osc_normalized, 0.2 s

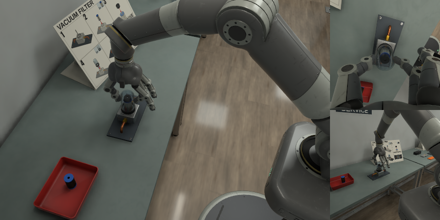R 698 3 121, 0 0 -100, -91 -41 0, 43, tips 0 -35 175, 30 95 176, 0 31 178, -30 95 176. Camera 278 573 936, 26 -57 -78, -88 -48 5

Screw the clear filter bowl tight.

[0.000, -0.001, 0.000, 0.000, 0.000, -0.001, 0.63, 0.000, -0.071, 0.040, 0.000, 0.000, 0.000, 0.000, 0.090, 0.061, 0.000, 0.000, 0.000]
